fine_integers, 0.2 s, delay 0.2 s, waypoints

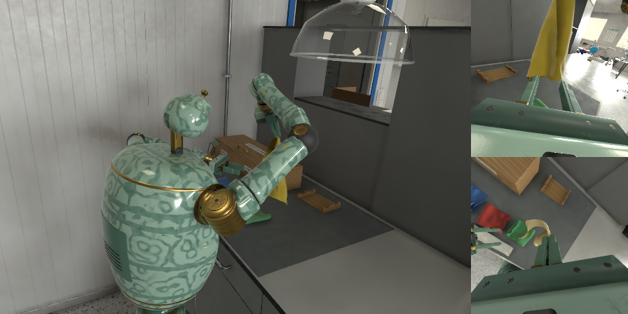R 502 -38 1298, 46 -5 -89, 54 -78 32, 2. L 448 103 1111, 43 -90 -9, -90 -43 -1, 41. Base. Camera -451 -833 1644, 64 69 -34, 74 -67 5
50246,-3821,129773,27117,9385,6363,178,44766,10290,111105,16042,-10231,14830,4097,0,0,0

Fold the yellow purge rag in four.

50249,-3839,129798,27078,9531,6381,311,44764,10378,111062,15980,-10306,14708,4097,18,5,-4
